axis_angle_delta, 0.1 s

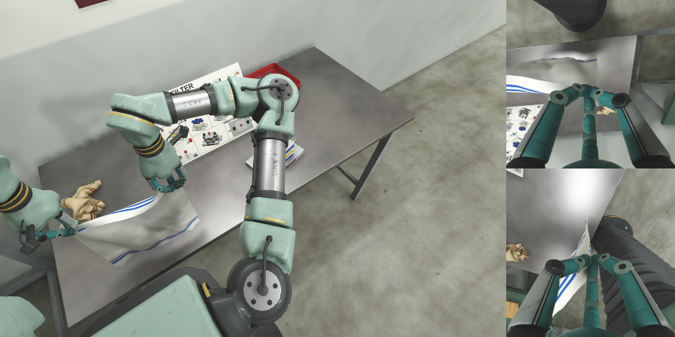R 384 -180 349, 0 1 -100, -99 12 0, 0, tips 0 -8 146, 6 5 146, -4 6 146. L 413 75 350, 0 0 -100, -39 92 0, 0, tips 0 5 147, 8 -1 145, -7 -7 146. Base. Camera -36 -182 913, 50 -28 -82, -55 -83 -5

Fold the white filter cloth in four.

right position: 0.0 0.0 0.0; gripper: 4.5; thumb: 0.0 3.1 -2.3; index: -3.6 -2.2 -3.7; middle: 3.4 -2.3 -3.7
left position: 0.0 0.0 0.0; gripper: 4.6; thumb: 0.0 -3.2 -2.6; index: -3.6 1.7 -3.4; middle: 3.5 2.3 -3.5
base: 0.0 0.0 0.0
